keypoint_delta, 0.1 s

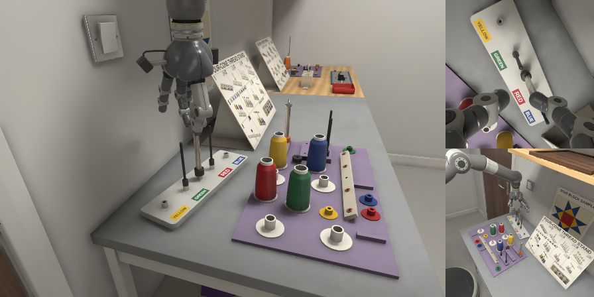R -78 210 574, -5 99 9, -50 -10 86, 24, tips 0 -25 175, 30 107 170, 0 22 178, -30 104 172. Base. Camera 404, -2 44 90, 100 4 0

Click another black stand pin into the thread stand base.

R551476517505501494500499510t500496501i500515489m500505500r500516489
